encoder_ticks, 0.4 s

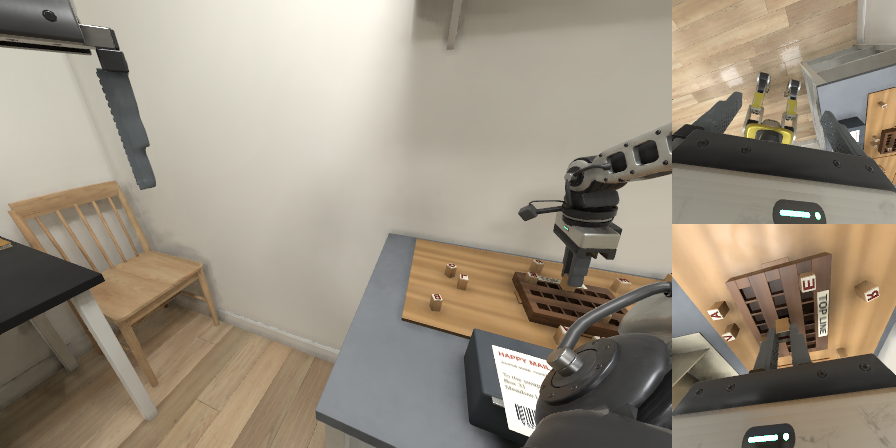R joints 18 133 -68 88 -51 62 -75, 123 -674 93, -15 -8 -98, 50 -86 0, 17. L joints 128 10 -76 77 -55 115 -100, 341 5 356, 0 0 -100, 0 -100 0, 110. Torso joints 312. Base. Camera 112 -57 397, 71 -56 -43, -62 -78 0
2255,3563,1277,3047,1473,2759,1200,17,3503,2160,1187,2924,1425,3359,911,110,312,0,0,2048

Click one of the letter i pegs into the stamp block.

2253,3548,1266,3053,1465,2737,1208,9,3503,2161,1187,2924,1425,3359,911,110,312,0,0,2048
